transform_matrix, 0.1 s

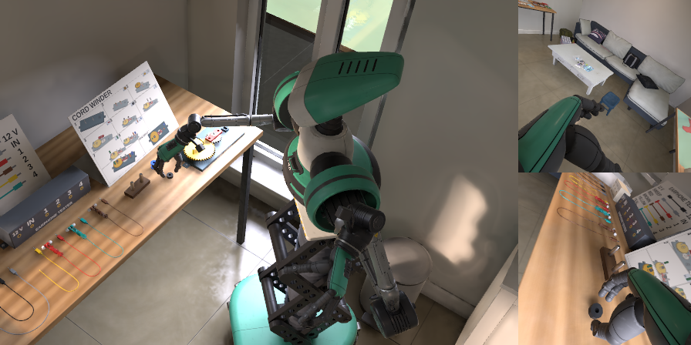R 435 -402 32, 2 0 -100, 96 28 1, 37, tips 15 21 124, 24 73 125, 6 73 125, -10 40 66, -21 39 60. L 221 502 569, 85 -1 -53, 8 -98 15, 96, tips 15 12 123, 21 -106 124, 4 -106 125, -13 -107 122, -28 -104 102. Base. Camera 497 1119 1613, -18 -67 -72, -98 18 8
right matrix: -0.280 0.960 0.016 0.435 0.960 0.280 -0.002 -0.402 -0.006 0.014 -1.000 0.032; gripper: 0.037; thumb: 0.015 0.021 0.124; index: 0.024 0.073 0.125; middle: 0.006 0.073 0.125; ring: -0.010 0.040 0.066; little: -0.021 0.039 0.060
left matrix: 0.526 0.080 0.847 0.221 0.172 -0.985 -0.014 0.502 0.833 0.153 -0.532 0.569; gripper: 0.096; thumb: 0.015 0.012 0.123; index: 0.021 -0.106 0.124; middle: 0.004 -0.106 0.125; ring: -0.013 -0.107 0.122; little: -0.028 -0.104 0.102
base: 0.000 0.000 0.000

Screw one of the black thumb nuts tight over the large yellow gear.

right matrix: -0.280 0.960 0.015 0.435 0.960 0.280 -0.003 -0.399 -0.007 0.014 -1.000 0.020; thumb: 0.015 0.022 0.124; middle: 0.007 0.073 0.125; ring: -0.010 0.040 0.065
left matrix: 0.526 0.080 0.847 0.222 0.172 -0.985 -0.014 0.502 0.833 0.153 -0.532 0.569
